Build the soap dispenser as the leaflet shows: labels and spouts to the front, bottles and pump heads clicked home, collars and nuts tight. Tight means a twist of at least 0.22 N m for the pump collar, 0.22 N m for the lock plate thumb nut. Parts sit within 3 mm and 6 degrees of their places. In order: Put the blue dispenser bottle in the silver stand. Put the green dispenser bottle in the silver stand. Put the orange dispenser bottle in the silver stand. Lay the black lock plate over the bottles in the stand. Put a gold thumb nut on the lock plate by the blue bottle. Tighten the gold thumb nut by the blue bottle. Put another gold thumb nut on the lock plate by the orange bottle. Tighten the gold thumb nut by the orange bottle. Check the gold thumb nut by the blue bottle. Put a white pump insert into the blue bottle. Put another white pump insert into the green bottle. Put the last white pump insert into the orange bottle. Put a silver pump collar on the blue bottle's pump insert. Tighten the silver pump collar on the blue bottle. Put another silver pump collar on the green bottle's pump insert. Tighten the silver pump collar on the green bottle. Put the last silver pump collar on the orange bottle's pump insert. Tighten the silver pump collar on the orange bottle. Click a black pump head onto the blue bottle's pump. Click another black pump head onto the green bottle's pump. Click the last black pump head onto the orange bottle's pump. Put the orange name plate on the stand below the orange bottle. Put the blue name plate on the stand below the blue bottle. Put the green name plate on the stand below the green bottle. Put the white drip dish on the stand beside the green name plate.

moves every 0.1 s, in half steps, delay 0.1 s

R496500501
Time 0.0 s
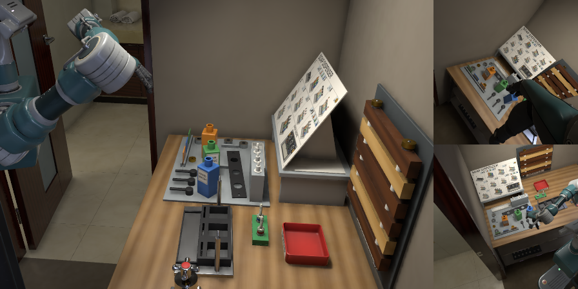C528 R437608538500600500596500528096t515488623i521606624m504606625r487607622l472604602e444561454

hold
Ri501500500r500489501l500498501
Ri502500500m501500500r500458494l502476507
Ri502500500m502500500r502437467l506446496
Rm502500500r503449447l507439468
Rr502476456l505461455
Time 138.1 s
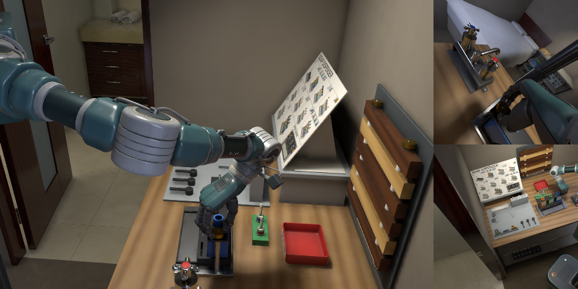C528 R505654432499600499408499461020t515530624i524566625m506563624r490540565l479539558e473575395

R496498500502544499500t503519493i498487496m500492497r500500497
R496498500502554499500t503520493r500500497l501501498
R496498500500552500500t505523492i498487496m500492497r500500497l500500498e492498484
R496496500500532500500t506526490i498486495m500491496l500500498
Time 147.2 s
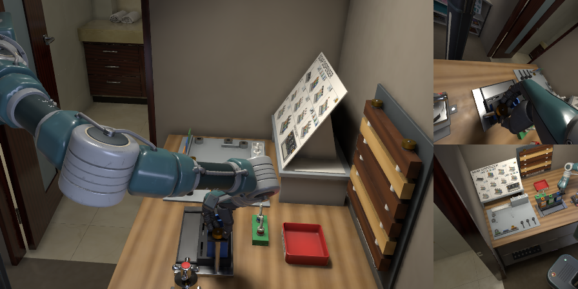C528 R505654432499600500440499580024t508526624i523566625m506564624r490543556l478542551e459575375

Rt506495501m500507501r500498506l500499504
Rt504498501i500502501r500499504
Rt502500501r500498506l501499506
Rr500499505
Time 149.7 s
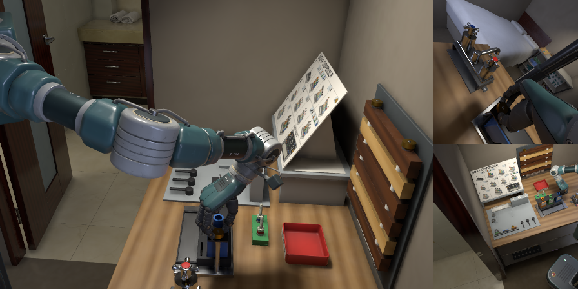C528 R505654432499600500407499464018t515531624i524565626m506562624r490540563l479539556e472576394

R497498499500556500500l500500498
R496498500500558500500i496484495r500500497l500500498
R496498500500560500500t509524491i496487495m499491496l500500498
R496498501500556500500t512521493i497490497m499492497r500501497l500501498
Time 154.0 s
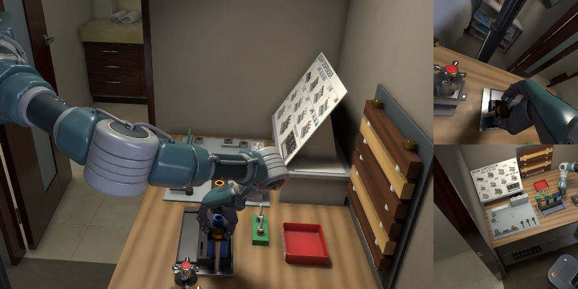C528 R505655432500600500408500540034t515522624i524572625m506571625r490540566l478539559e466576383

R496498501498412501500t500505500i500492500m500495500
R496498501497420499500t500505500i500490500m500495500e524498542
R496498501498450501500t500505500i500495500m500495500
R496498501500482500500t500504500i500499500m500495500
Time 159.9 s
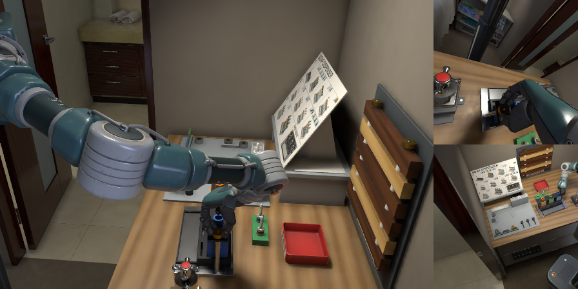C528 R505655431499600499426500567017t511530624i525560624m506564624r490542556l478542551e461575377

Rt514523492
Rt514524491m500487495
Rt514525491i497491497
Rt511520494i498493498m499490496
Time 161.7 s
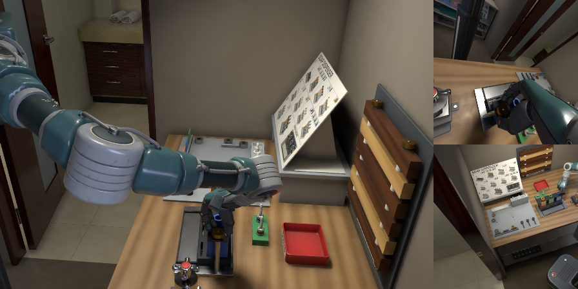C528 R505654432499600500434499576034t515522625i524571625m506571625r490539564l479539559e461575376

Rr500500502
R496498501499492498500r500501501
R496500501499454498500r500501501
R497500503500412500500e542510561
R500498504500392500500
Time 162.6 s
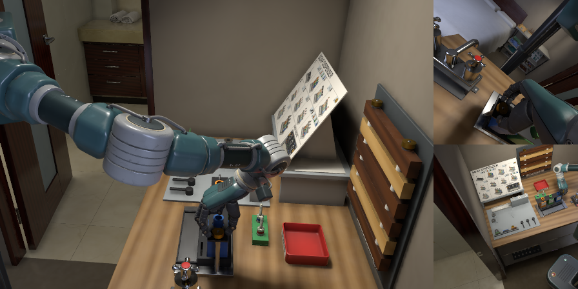C528 R505654432499600500400499490029t515525625i524569625m506569626r490540566l479539560e471576392

Rt500505500i500496500m500495500
Rt500500499i500495500
R498500501499500498500t501507498i499498499m500497498
Rt502518494i499494498m500492496r500500498l500500498
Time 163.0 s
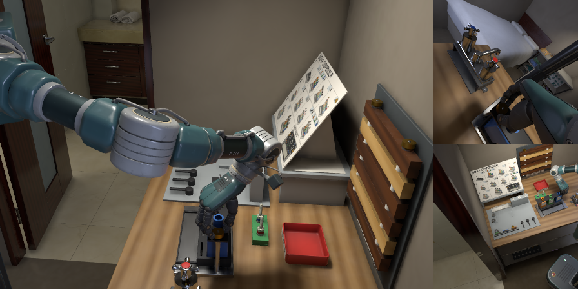C528 R505654432499600499408499461022t515527625i524564626m506564626r490540566l479539560e472576394

R498500501500504500500t503528490i498489496m500488494r500500497l501500497
R496498501500524500500t503529489i498487496m500486494
R496498500500546500500r500500497l501501497
R496498500500558500500m499486494r500500497
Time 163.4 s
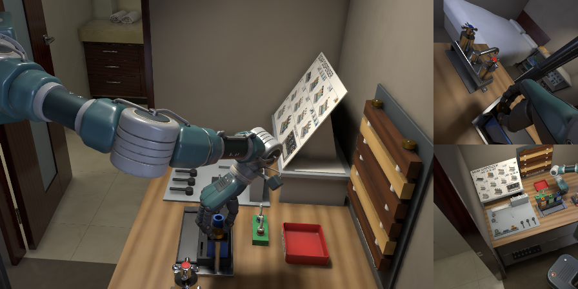C528 R505654432499600499405499468019t515530624i524564625m506563625r491540563l479539557e472576394

R496498501500560500500t506528489l500500498e488502481
R495498504502560499500t509528489r499500497l500500498
R494498502502556499500t511527490l500500498
R496498500500534500500t512526491m500489495r500501497l500501498
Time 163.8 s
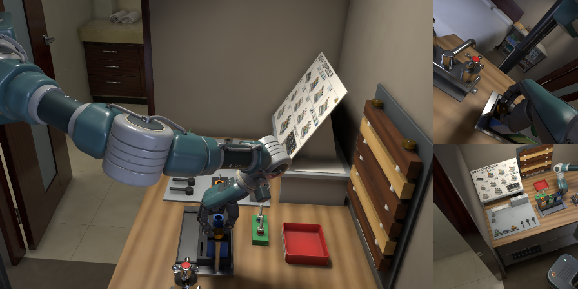C528 R505654432499600499401499511016t509531623i524563625m506562625r490540560l479540554e470577389

R496496500499512498500t513525491i498490496r500501498l500501498
Rt515523492i498492497m499490495r500501498
Rt515521493m499490496r500501499l500501499
R496498500500506500500t515519494i498493498m499491496l500501499
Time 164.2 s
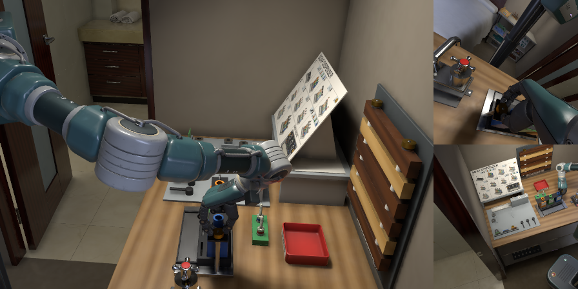C528 R505654432499600499403500526016t508531623i524562624m507562625r490541557l479541552e468577387

R496498500500528500500t515520494r500501499
R495498498500548500500i498492497m500493497r499501499e486494475
R494498496500538500500t515520494i498490497m500496499r499501499
R493498492t515518494m500500501r500501499
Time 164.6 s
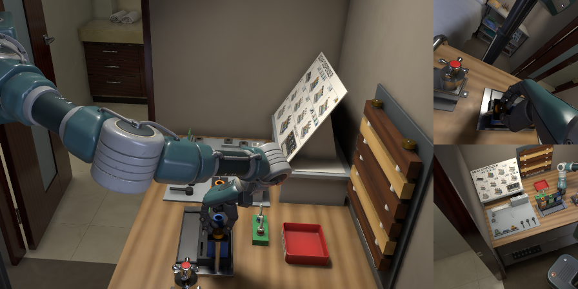C528 R505654433500600500410500543014t510532623i524564625m506557623r490542556l478542551e466576384

Rt514517494
Rt514515495i498490497r500501500
R491498493500504500500t512512496i498491497m500501500
R491498493500524500500t512511497i498492497
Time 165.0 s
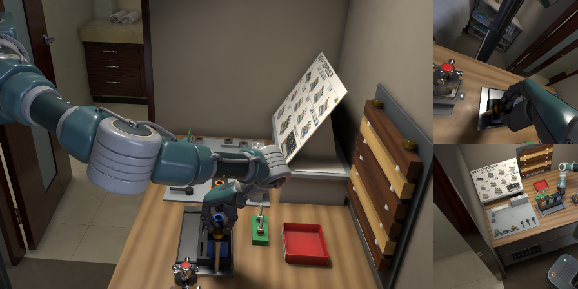C528 R506654433500600500413500549014t511532623i524564625m506558624r490543556l478542551e465576383

R490498491498544501500t512510497m500502500
R490498491498554501500t513513496m500498499
R490498491498554501500t516516495i499491498m500496498
R490498491500534500500t518519493i499490497m500494497
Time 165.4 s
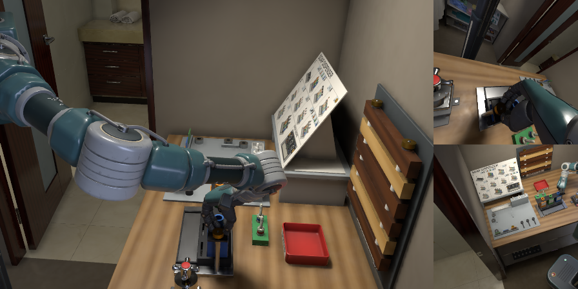C528 R506654433500600500432500573013t507533623i523563624m506559624r490543556l478542551e460575376

R491498493500514500500t510518494i499492498
Rt510518495i499490498m499493498
hold
Rt508514496i499491498
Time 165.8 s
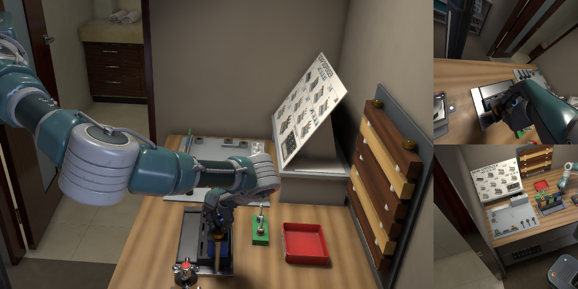C528 R506653433500600501440500580008t508538622i524562625m505558624r490543556l478542551e459574374

R491508493t508507498i499496498m501498499r500499502l500499501
Rt507495501i500504500m501507501r500499504l501499503
Rt507486502i500509500m501513501r500497507l501497506
Rt507484503i500509501m500513502r500498508l501498507
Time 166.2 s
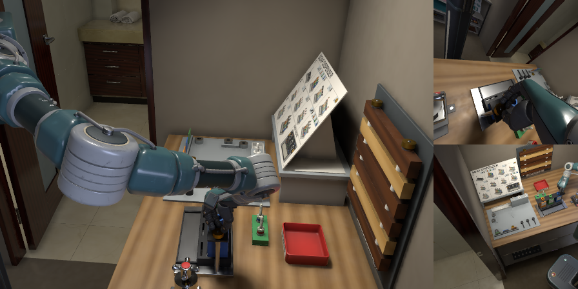C528 R505653433500600501440500580010t508537621i524564625m506561624r490542559l478541553e459574374

Rt509482503m500508501r500499505
Rt509482503i500502500r500500502
Rt507488501r500500501l500500501
Rt500500501r500500501
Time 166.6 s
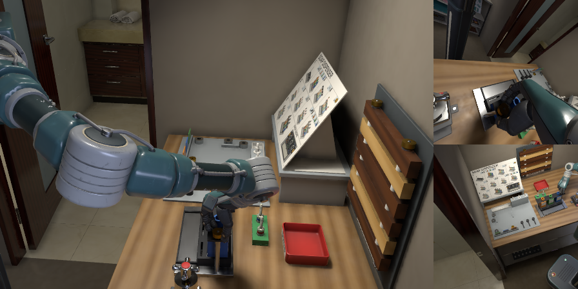C528 R505655431500600500440500580038t517518624i524571626m506572626r490540565l479539559e459575374

Rt497505500
hold
hold
hold
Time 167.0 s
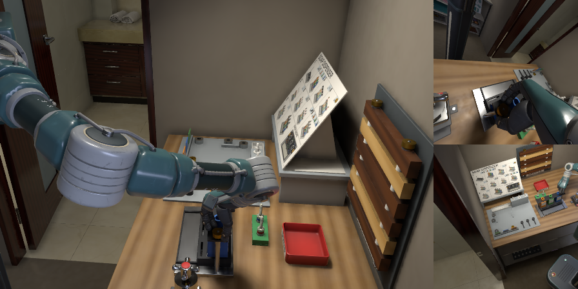C528 R505654432500600500440500580035t515522625i524571625m506572626r490540566l479539559e459575374

hold
R496498501500494500500
R496498501500462500500
R499498503500430500500e541508553
R500500504498414501500
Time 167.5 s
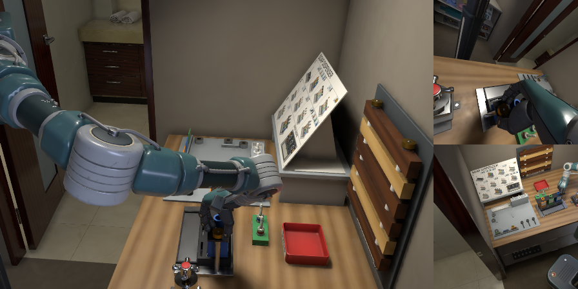C528 R505654431500600500426499568035t515522625i524571625m506572626r490540566l479539559e461575376

R499498503497410499500m500499500
R496498501500410500500
R496498501500412500500t500503500i500497500m500497500e530502551
R496498501498412501500t500506500i500495500m500495500
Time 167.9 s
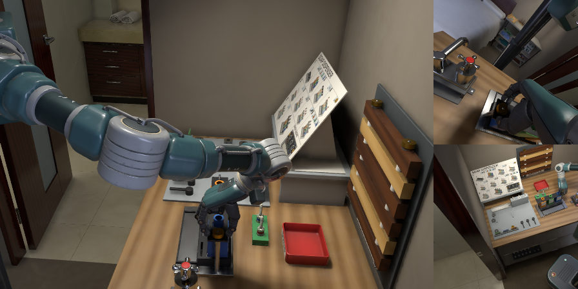C528 R505654432499600500400499500033t515522625i524571625m506571626r490540566l479539559e470577390

R497498503498418501500i500495500m500495500
R496498501498448501500t500505500i500495500m500494500
Rt500505500i500495500m500495500
Rt500505499i500498500m500498499
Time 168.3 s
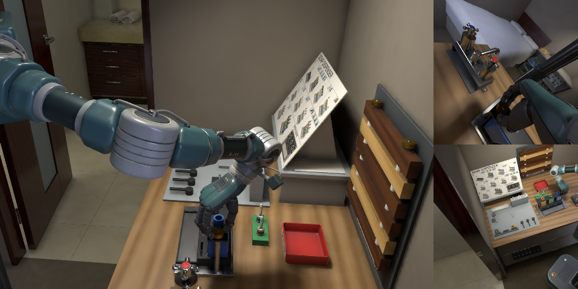C528 R505654432499600499408499461023t516527625i524566626m506565626r490540566l479539559e472576394

Rt501513496i499495498m500495497r500500498l500501498
Rt502521493i499492497m500492496r500500497l501500497
R496498501500504500500l501501497
R496498501500522500500t501521493i498490497m500490496r500500497l501501497
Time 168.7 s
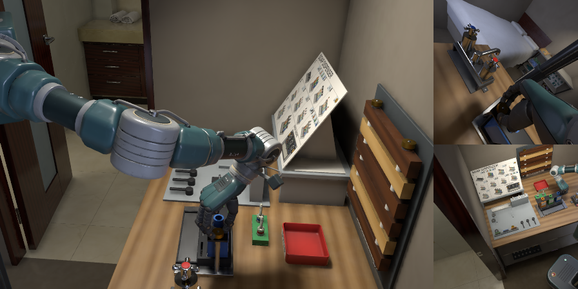C528 R505654432499600499407499462020t516530624i524564625m506564625r490540563l479539557e472576394

R496498500499544498500i498490497r500500497e496496491
R496498500501554497500t502520493l500500498
R496498501502552499500t505522493i498490497m499489496r500500497l500500498
R494498502500534500500t508525491i498489496m499488495l500500498
